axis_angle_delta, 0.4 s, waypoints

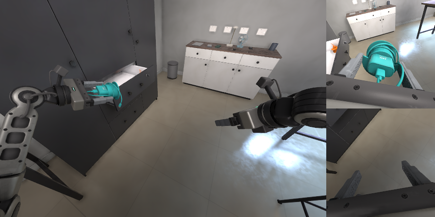R 423 -207 321, 56 26 -79, 42 -91 0, 94. L 495 287 361, 74 -58 -35, -67 -66 -34, 78. Base. Head 6 42. Camera 122 8 624, 74 7 -67, 10 -100 0

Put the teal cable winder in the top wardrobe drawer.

right position: 0.1 0.0 0.0
left position: 0.0 0.0 0.0; rotation: -0.96 -0.23 -0.13 0.1; gripper: 6.8
base: 11.6 0.1 2.0
head: -0.1 0.0
